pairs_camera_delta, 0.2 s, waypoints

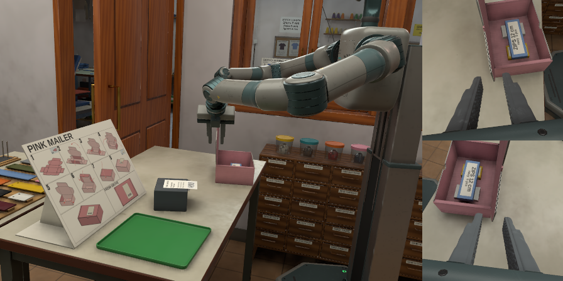R 42 -96 1762, -6 91 -41, -100 -5 5, 34. L 19 -3 1383, 1 62 79, 100 5 -5, 33. Base. Camera 535, 6 -97 -24

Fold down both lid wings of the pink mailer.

R: position x=-1 y=+21 z=-10 | L: position x=+1 y=+14 z=+19 rotation rx=+0.0 ry=-0.5 rz=-0.2 | base forward=+0 left=+0 turn_left=+0.0
